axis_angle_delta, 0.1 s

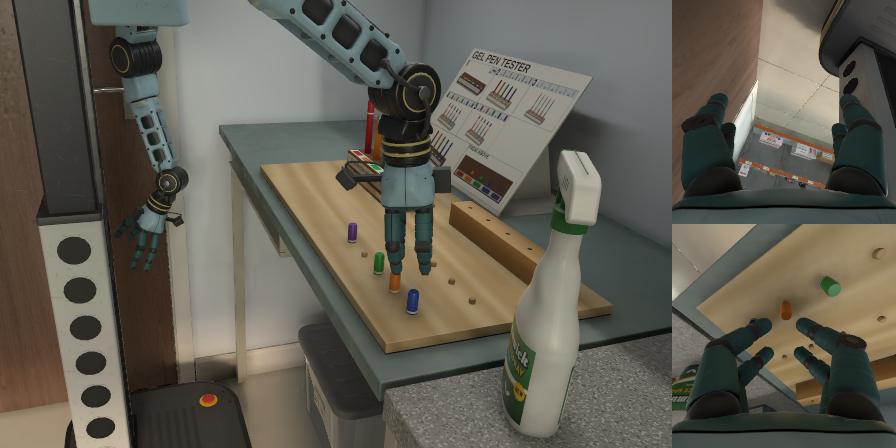R 346 -543 983, 12 -7 -99, 50 87 0, 24, tips 18 -20 131, 19 20 131, -19 20 131, -19 -20 131. L -20 283 643, -51 9 -86, 27 -93 -25, 112, tips 19 66 131, 19 -66 131, -19 -66 131, -19 66 131. Base. Camera 15 -1149 1323, 32 86 -40, 94 -32 5

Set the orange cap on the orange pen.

right position: 0.1 0.2 0.0; gripper: 2.4; thumb: 0.0 0.0 0.0; index: 0.0 0.0 0.0; middle: 0.0 0.0 0.0; ring: 0.0 0.0 0.0
left position: 0.0 0.0 0.0; ring: 0.0 0.0 0.0
base: 0.0 0.0 0.0
